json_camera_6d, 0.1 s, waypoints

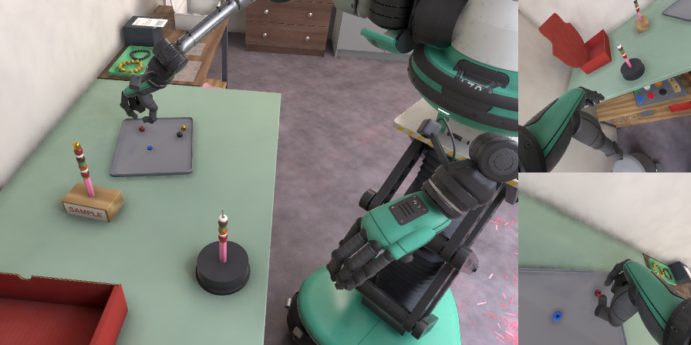R -306 -134 1048, -4 77 63, -89 -32 33, 9, tips 18 30 107, 18 65 108, 7 43 74, -10 40 66, -21 39 60. L 165 131 592, -6 77 64, 97 -10 21, 96, tips 15 12 123, 21 -106 124, 4 -106 125, -13 -107 122, -28 -104 102. Camera 617, 5 -77 -64
{"right": {"position": [-0.306, -0.134, 1.048], "rotation": [-0.458, 0.551, -0.698, -0.888, -0.317, 0.333], "gripper": 0.009, "thumb": [0.018, 0.030, 0.107], "index": [0.018, 0.065, 0.108], "middle": [0.007, 0.043, 0.074], "ring": [-0.010, 0.040, 0.066], "little": [-0.021, 0.039, 0.060]}, "left": {"position": [0.165, 0.131, 0.592], "rotation": [-0.228, -0.633, 0.740, 0.972, -0.104, 0.211], "gripper": 0.096, "thumb": [0.015, 0.012, 0.123], "index": [0.021, -0.106, 0.124], "middle": [0.004, -0.106, 0.125], "ring": [-0.013, -0.107, 0.122], "little": [-0.028, -0.104, 0.102]}}

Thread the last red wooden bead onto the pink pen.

{"right": {"position": [-0.310, -0.130, 1.057], "rotation": [-0.459, 0.547, -0.700, -0.887, -0.321, 0.330], "gripper": 0.009, "thumb": [0.018, 0.029, 0.107], "index": [0.018, 0.064, 0.108], "middle": [0.007, 0.044, 0.073], "ring": [-0.010, 0.041, 0.065], "little": [-0.022, 0.039, 0.059]}, "left": {"position": [0.164, 0.131, 0.591], "rotation": [-0.240, -0.631, 0.738, 0.970, -0.117, 0.215], "gripper": 0.096, "thumb": [0.015, 0.012, 0.123], "index": [0.021, -0.106, 0.124], "middle": [0.004, -0.106, 0.125], "ring": [-0.013, -0.107, 0.122], "little": [-0.028, -0.104, 0.102]}}
